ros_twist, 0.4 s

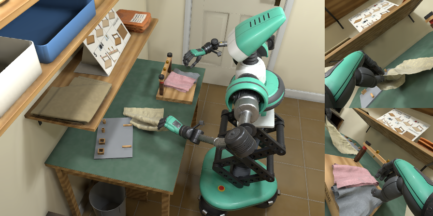R 425 -327 119, 43 38 -82, 62 53 57, 29, tips 15 25 124, 21 69 125, 4 69 125, -12 70 122, -27 71 109. L 461 244 116, 69 -26 -68, -63 25 -73, 0, tips 14 -38 125, 20 -51 126, 4 -47 126, -13 -47 122, -28 -49 109. Base. Camera 185 1360 1286, 18 -72 -67, -97 -25 0

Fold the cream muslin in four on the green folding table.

right_twist: {linear: {x: 0.000, y: 0.000, z: 0.000}, angular: {x: 0.00, y: 0.00, z: 0.00}}
right_gripper: {position: 0.029}
right_thumb: {thumb_x: 0.000, thumb_y: 0.000, thumb_z: 0.000}
right_index: {index_x: 0.000, index_y: 0.000, index_z: 0.000}
right_middle: {middle_x: 0.000, middle_y: 0.000, middle_z: 0.000}
right_ring: {ring_x: 0.000, ring_y: 0.000, ring_z: 0.000}
right_little: {little_x: 0.000, little_y: 0.000, little_z: 0.000}
left_twist: {linear: {x: -0.001, y: 0.000, z: 0.000}, angular: {x: 0.00, y: 0.00, z: 0.00}}
left_gripper: {position: 0.000}
left_thumb: {thumb_x: 0.000, thumb_y: 0.000, thumb_z: 0.000}
left_index: {index_x: 0.000, index_y: 0.000, index_z: 0.000}
left_middle: {middle_x: 0.000, middle_y: 0.000, middle_z: 0.000}
left_ring: {ring_x: 0.000, ring_y: 0.000, ring_z: 0.000}
left_little: {little_x: 0.000, little_y: 0.000, little_z: 0.000}
cmd_vel: {linear: {x: -0.227, y: 0.070}, angular: {z: 0.000}}
